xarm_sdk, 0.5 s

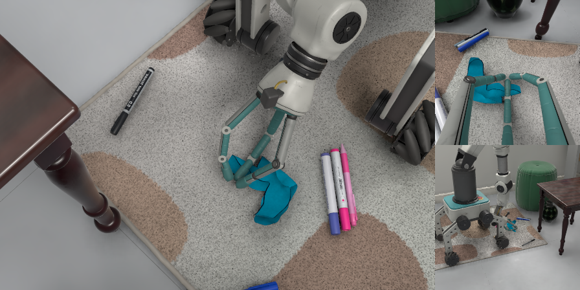R 425 -11 25, 73 -1 -68, -35 -86 -37, 7, tips 0 -12 199, 10 5 200, -5 3 198. Base. Camera 662 149 916, -27 -23 -93, -60 80 -2
arm.set_servo_cartesian([425.2, -10.7, 25.5, -151.5, -39.4, -41.1])
arm.set_gripper_position(33)
arm.move_thumb(0.0, -11.7, 199.4)
arm.move_index(10.0, 5.4, 199.6)
arm.move_middle(-5.2, 3.3, 198.1)
base.move(0.0, 0.0, 0.0)

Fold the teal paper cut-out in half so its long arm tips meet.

arm.set_servo_cartesian([427.3, -12.4, 40.0, -154.9, -35.9, -39.1])
arm.set_gripper_position(99)
arm.move_thumb(0.0, -11.7, 199.8)
arm.move_index(10.3, 5.6, 199.7)
arm.move_middle(-24.0, 13.1, 203.4)
base.move(-0.2, 0.0, 0.0)
